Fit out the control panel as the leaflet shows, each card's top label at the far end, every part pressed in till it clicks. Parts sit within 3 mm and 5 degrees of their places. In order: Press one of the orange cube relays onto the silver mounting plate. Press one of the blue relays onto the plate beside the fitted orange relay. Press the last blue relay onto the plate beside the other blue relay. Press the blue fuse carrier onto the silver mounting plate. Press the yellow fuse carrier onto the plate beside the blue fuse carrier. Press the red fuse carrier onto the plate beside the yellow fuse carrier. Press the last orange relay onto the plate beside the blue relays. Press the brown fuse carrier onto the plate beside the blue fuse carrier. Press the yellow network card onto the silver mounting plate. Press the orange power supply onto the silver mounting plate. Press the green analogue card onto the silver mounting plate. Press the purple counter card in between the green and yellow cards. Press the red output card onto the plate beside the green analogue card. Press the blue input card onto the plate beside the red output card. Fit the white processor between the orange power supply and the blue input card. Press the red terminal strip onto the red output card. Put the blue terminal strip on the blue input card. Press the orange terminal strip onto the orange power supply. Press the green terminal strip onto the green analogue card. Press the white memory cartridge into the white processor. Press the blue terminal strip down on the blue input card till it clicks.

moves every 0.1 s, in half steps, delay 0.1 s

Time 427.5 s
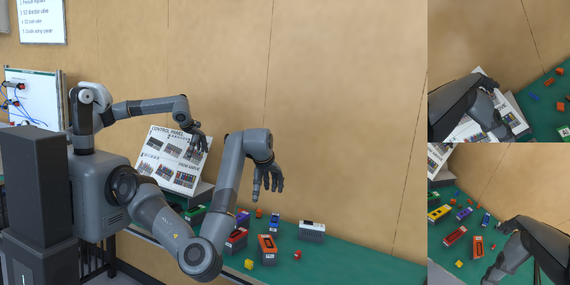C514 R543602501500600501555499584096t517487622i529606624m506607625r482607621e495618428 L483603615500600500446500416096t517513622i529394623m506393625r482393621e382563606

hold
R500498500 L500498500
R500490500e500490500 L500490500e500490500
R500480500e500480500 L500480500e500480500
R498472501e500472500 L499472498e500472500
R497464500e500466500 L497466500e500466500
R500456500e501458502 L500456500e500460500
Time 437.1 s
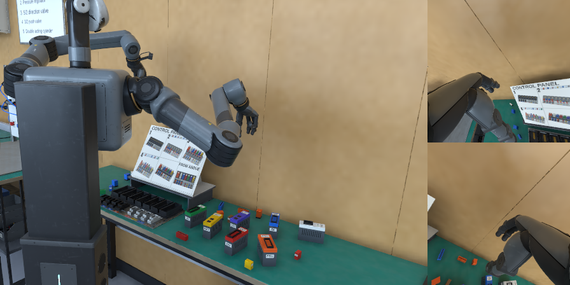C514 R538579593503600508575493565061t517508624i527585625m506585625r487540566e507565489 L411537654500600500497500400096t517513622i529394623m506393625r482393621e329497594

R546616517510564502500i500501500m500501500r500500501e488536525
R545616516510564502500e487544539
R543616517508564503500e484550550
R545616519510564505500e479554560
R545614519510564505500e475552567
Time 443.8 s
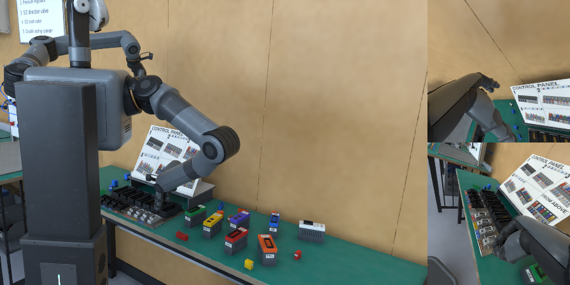C514 R449649566480598496484500599000t517541623i524552625m506550624r487541561e505559478 L411537654500600500497500400096t517513622i529394623m506393625r482393621e329497594

hold
R503494500500502500500
R510488502500504500500t500499500i500502500m500504501r500500501
R525480507500512497500t500490501i501511501m500513501r500499504
R546476512500522494500t500483500i501513500m500518501r500499505
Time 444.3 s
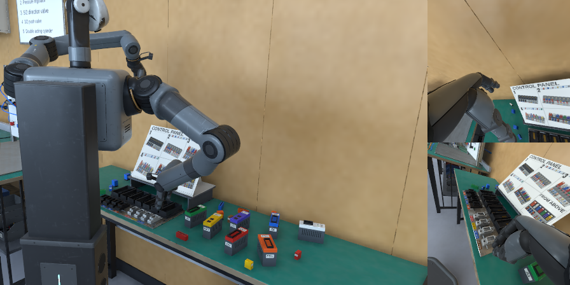C514 R450648566480598497486500599000t517540623i524553625m506552625r487541562e505558478 L411537654500600500497500400096t517513622i529394623m506393625r482393621e329497594

R571478518502534493500t500484500i501515500m500517500r500499504e483486470
R592484524502544493500i501511499
R606490527502550493500r500500501
R613494529503554492500
R618494530505556493500
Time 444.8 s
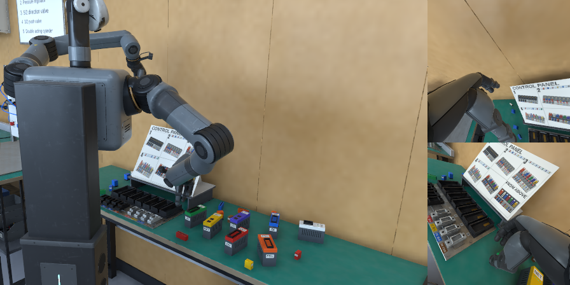C514 R473643572485599505523499597032t517523624i526571624m506572625r487540566e500556470 L411537654500600500497500400096t517513622i529394623m506393625r482393621e329497594

R619494529505556493500e465538489
R618494530506556495500e472544502
R618494530507556496500e473550512
R618494530509556498500e476552522
R616494532509556498500e480556532
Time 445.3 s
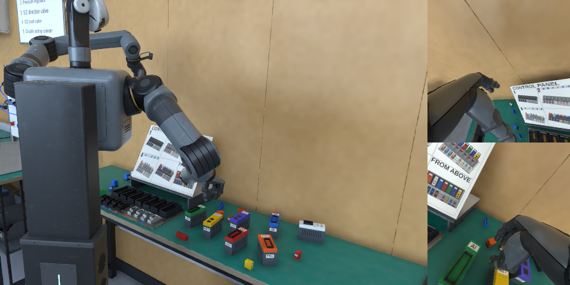C514 R505641580493599516568493573033t517522624i526571624m506572625r487540567e492565468 L411537654500600500497500400096t517513622i529394623m506393625r482393621e329497594

R616494532510556499500e487556542
R619494532511556500500e492556551
R619494532513556502500e496554561
R619494532511556503500e500550568
R616492532513554505500e505544577
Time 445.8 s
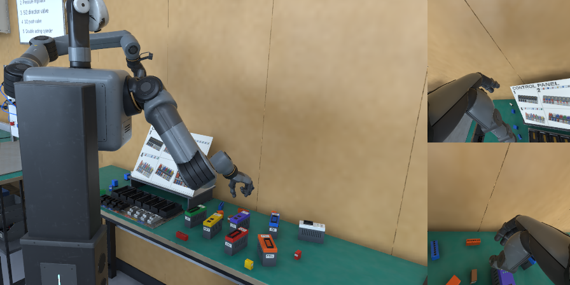C514 R540639589503596527597490524033t517522624i526571624m506572625r487540567e490582483 L411537654500600500497500400096t517513622i529394623m506393625r482393621e329497594

R616492532514554506500e509538584
R612494530514552506500e513528588
R605494528514548506500e516518588
R588494525513540505500
R569494518510530505500
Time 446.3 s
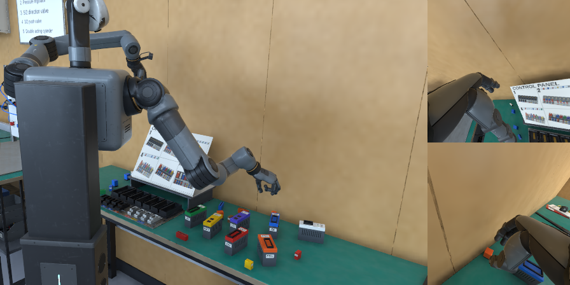C514 R569638596510592537598497479033t517522624i526571624m506572625r487540567e493588505 L411538654500600500497500400096t517513622i529394623m506393625r482393621e329497594

R545494513507520502500
R524496508504512502500
hold
hold
R500500500
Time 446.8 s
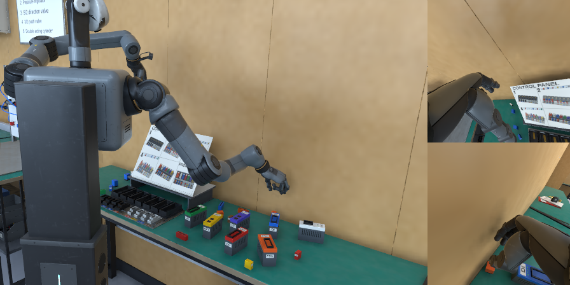C514 R575637598512591539595500469033t517522624i526571624m506572625r487540567e494588512 L411537654500600500497500400096t517513622i529394623m506393625r482393621e329497594

hold
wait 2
R499506501
R500516500
R500530500
R500544500
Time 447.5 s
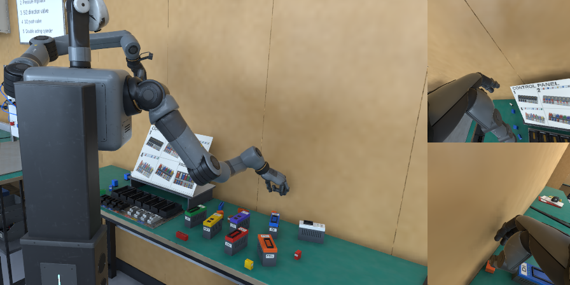C514 R575639598512591539595500469033t517522624i526571624m506572625r487540567e494589512 L411537654500600500497500400096t517513622i529394623m506393625r482393621e329497594

R500556500
R501562499e494506514
R501564499501498499500e496504517
R501562499
R499558499
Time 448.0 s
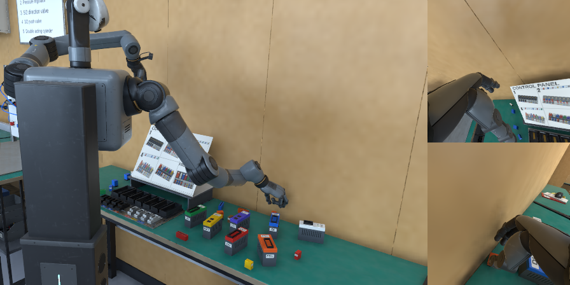C514 R576655599512591539595500470033t517522624i526571624m506572625r487540567e492590516 L411537654500600500497500400096t517513622i529394623m506393625r482393621e329497594

R500550500
R500536500
R500520500
R500508497
R499502499
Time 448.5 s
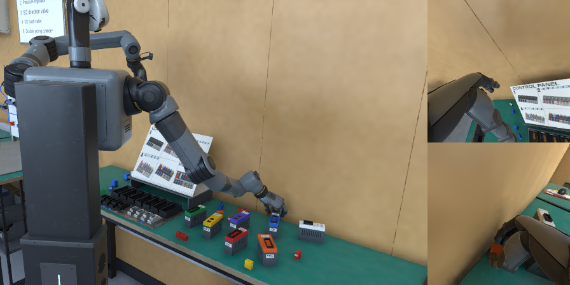C514 R575665599512591539595500470033t517522624i526571624m506572625r487540567e491591522 L411538654500600500497500400096t517513622i529394623m506393625r482393621e329497594

hold
R500500500
Rt500503500i500498500m500497500
R499498501t500506500i500496500m500495500
R496498501m500495500
Rt500505500i500496500m500494500
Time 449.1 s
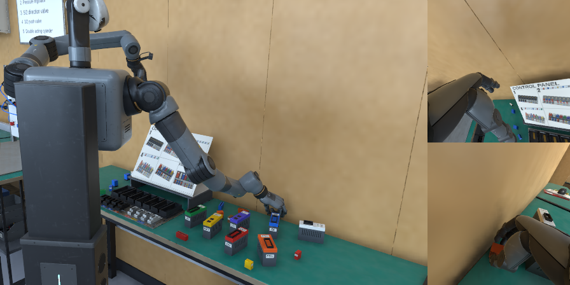C514 R575665599512591539595500470028t517525624i526569624m506569625r487540567e491591522 L411538654500600500497500400096t517513622i529394623m506393625r482393621e329497594

Rt500504500i500496500m500494500
Rt500504500i500496500m500497500
Rt500499500i500496500m500500499
Ri500496500
Rt501509498i500498499m500494498
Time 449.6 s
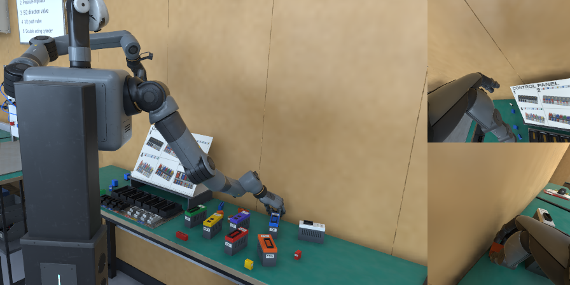C514 R575665599512591539595500470020t517528624i525564625m506565625r487540567e490592522 L411537654500600500497500400096t517513622i529394623m506393625r482393621e329497594

Rt502524492i499492497m500488496r500500498
Rt504535486i499486495m500483493r500500497
R500498500t504536484i499484494m500482492
R500492500t504534485r500500497
R497482500500498500500i499483494r500500497
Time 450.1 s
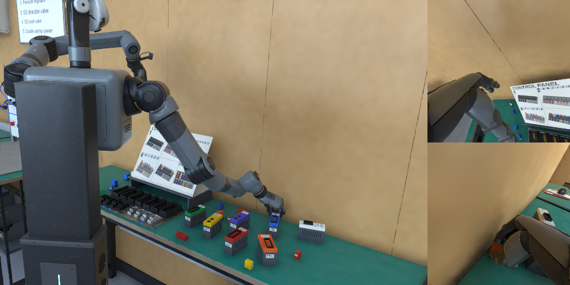C514 R575665599512591539595500470016t517531623i525563624m506563624r487540564e490592522 L411537654500600500497500400096t517513622i529394623m506393625r482393621e329497594

R490466498499496499500r500500497
R480448494496490498500r500500497
R457436488493482498500e504492428
R434432482490472498500r500501497
R413442477487460498500
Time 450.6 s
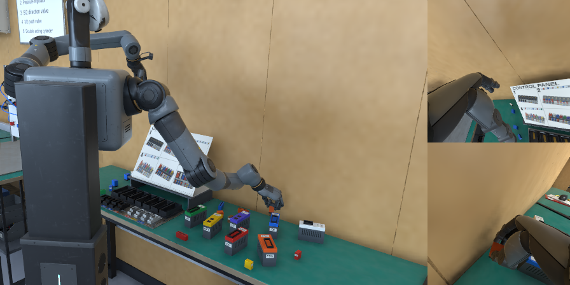C514 R570655598511592537597498477016t517531623i525563624m506563625r487540560e491591512 L411538654500600500497500400096t517513622i529394623m506393625r482393621e329497594

R399452473486452497500
R387466471487448498500r500501499e500462402
R382478470489446500500e504452410
R382488470487446501500e505448420
R382492470489444502500e507446431
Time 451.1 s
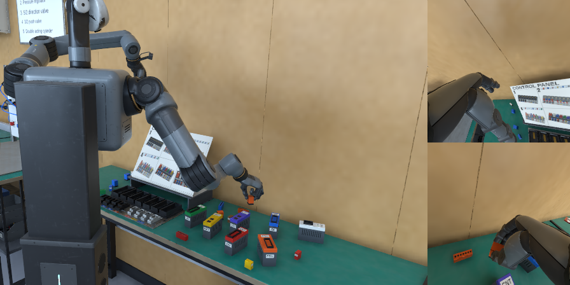C514 R543643590500596529598494520016t517531623i525563624m506563625r487542557e490583486 L411537654500600500497500400096t517513622i529394623m506393625r482393621e329497594

R382494470493444504500e510442437
R381494468494444505500
R381496468493442507500
R381496468495442507500
R381496468498444510500e528434477
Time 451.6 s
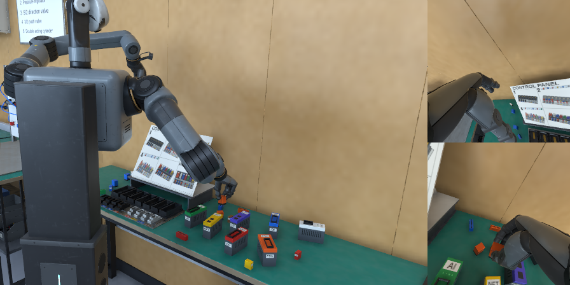C514 R511641582486598517575499566016t517531623i525563624m506563625r487542557e492568471 L411537654500600500497500400096t517513622i529394623m506393625r482393621e329497594

R381496468498444510500e534434490
R381496468500444511500e537440501
R382496467502444514500e538446511
R384500468504444516500e540458523
R385504470505446514500e541470533
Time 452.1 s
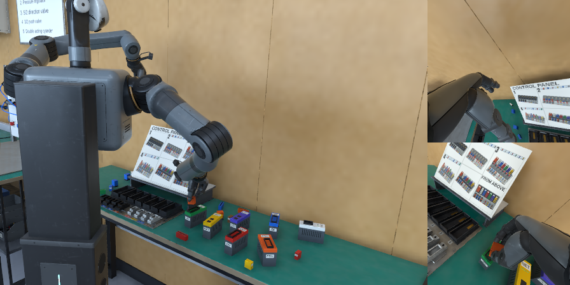C514 R479640573473596506533504594016t517531623i525563624m506563625r487542557e500553468 L411537654500600500497500400096t517513622i529394623m506393625r482393621e329497594

R392516472505450514500
R403526472505456514500
R429536479504466513500
R451538485502476509500
R473532492503486506500
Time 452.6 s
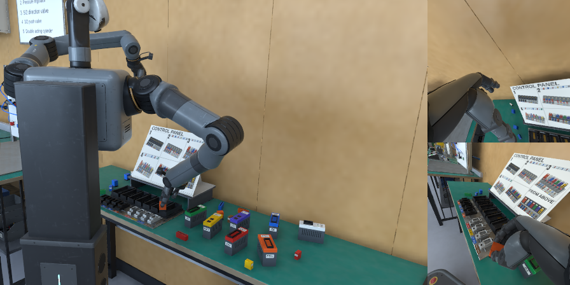C514 R452645566462592496491501600016t517531623i525563624m506563625r487542557e508552477 L411537654500600500497500400096t517513622i529394623m506393625r482393621e329497594

R489522497m500481491r500501499
hold
R500502500
hold
hold
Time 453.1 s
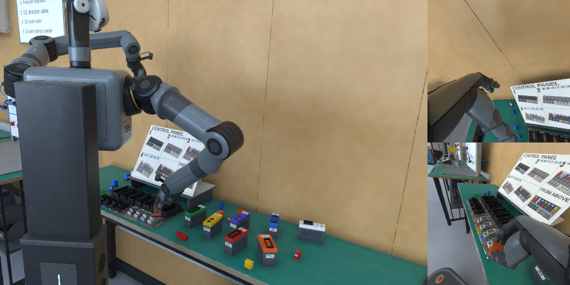C514 R449650565460591494485500599016t517531623i525563624m506563625r486543556e508556480 L411537654500600500497500400096t517513622i529394623m506393625r482393621e329497594

B501500502
B505500510
B509500522
B514500536
L495502507 B519501547
R497500505 L492502506 B524501557
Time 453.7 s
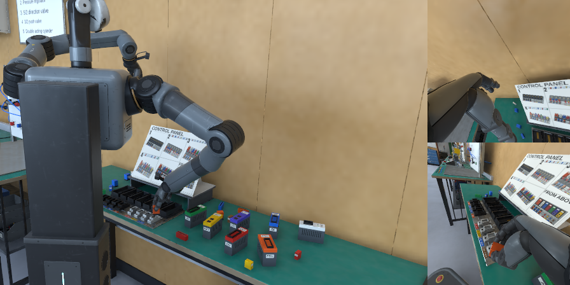C514 R446650571460591492480499598016t517531623i525563624m506563625r486543556e509556490 L403537658500600500503500400096t517513622i529394623m506393625r482393621e324497593

B527502564
B530502570
L497500499 B532502575
B533503578
B534503581
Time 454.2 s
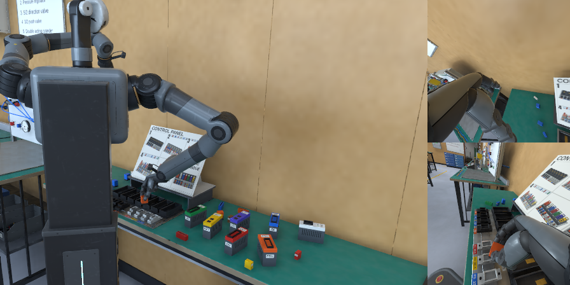C514 R427650597463591483457500590016t517531623i525563624m506563625r486543556e508556532 L365537671500600500526500403096t517513622i529394623m506393625r482393621e303497589

L496500500 B534503580
B533503576
B532503573
B530502566
B526502559
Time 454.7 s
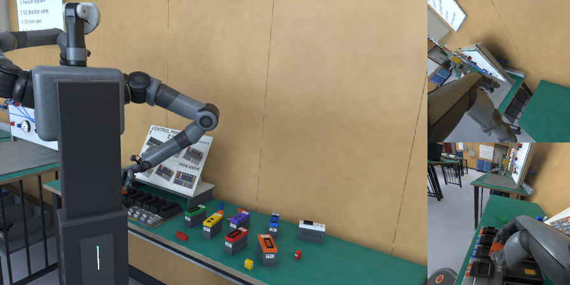C514 R396650620470591473433500574016t517531623i525563624m506563625r486543556e492556582 L314538673500600500553499415096t517513622i529394623m506393625r482393621e280497577

L504498498 B522502551
B518501542
B514501530
L506498498 B509501519
B504501509
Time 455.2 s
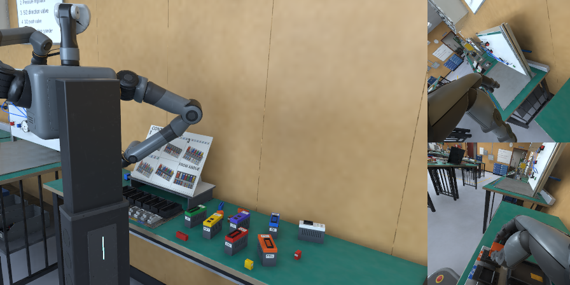C514 R374650630475591468421500561016t517531623i525563624m506563625r486543556e476556610 L285538667501600500568499426096t517513622i529394623m506393625r482393621e268497566

R504500498 L506498500
hold
hold
hold
hold
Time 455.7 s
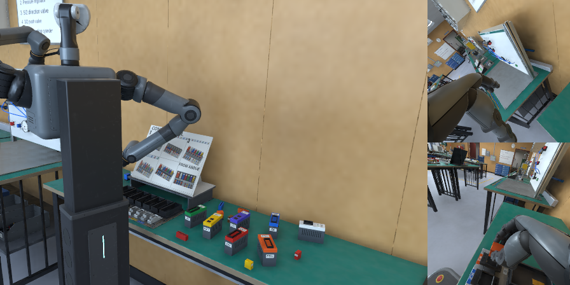C514 R373650630476591468420500560016t517531623i525563624m506563625r486543556e474556611 L283537667500600500569500427096t517513622i529394623m506393625r482393621e268497566

hold
Rt505533486m500481490
hold
hold
R500502498 B500500500
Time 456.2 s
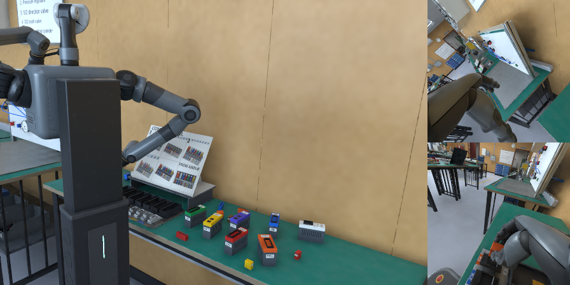C514 R373650630476591468420500560016t517531623i525563624m506563624r486543556e474556611 L283537667500600500569500427096t517513622i529394623m506393625r482393621e268497566

R500504498
R500506496
R500508496
R500508496500498500500
R500504496
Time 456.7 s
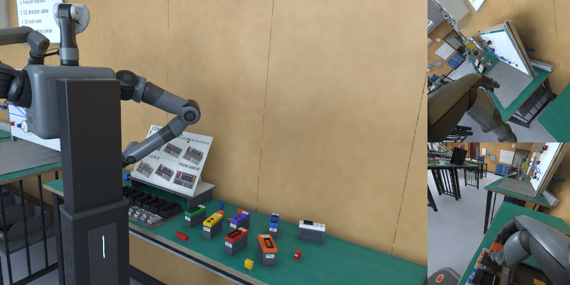C514 R373652629476591468420500559016t517531623i525563624m506563624r486543556e474557611 L283537667500600500569500427096t517513622i529394623m506393625r482393621e268497566

R500502498
hold
hold
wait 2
R500520502498500502500
R498538506
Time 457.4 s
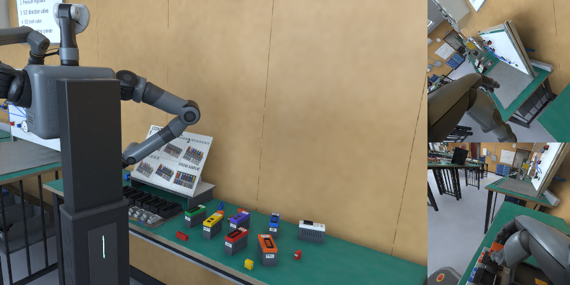C514 R373652629476591467419500559016t517531623i525563624m506563624r486543556e474557611 L283537667500600500569500427096t517513622i529394623m506393625r482393621e268497566

R498534504
R500524502
R502526500
R502532498
R502530498500500500500
